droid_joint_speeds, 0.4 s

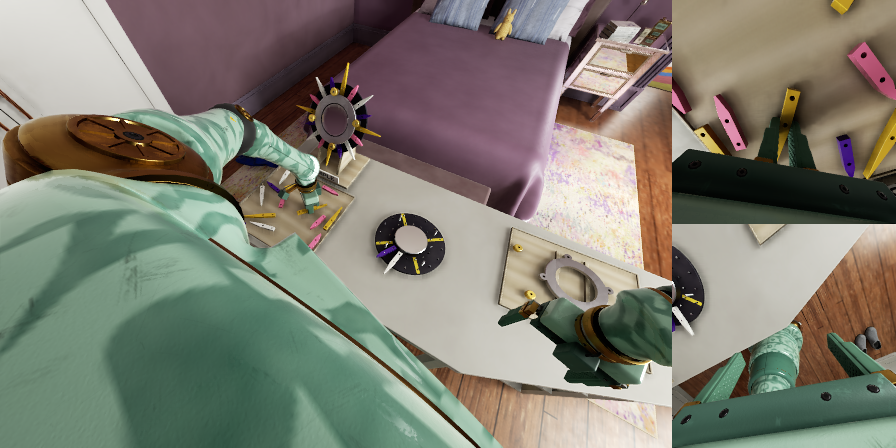R joints 78 40 -97 114 -136 95 -133, 382 -154 257, 0 0 -100, 0 -100 0, 110. L joints 54 53 -109 53 114 -42 -14, 367 514 18, -1 1 -100, 37 93 0, 13. Torso joints 448. Base. Head 48 57. Camera 81 52 737, 36 40 -84, 74 -67 0

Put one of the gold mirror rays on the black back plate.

[0.00, 0.00, 0.00, 0.00, 0.00, 0.00, 0.00, 0.00, 0.17, 0.16, -0.07, 0.31, -0.18, -0.06, 0.16, 1.00, 0.000, 0.000, 0.000, 0.000, 0.00, 0.00]
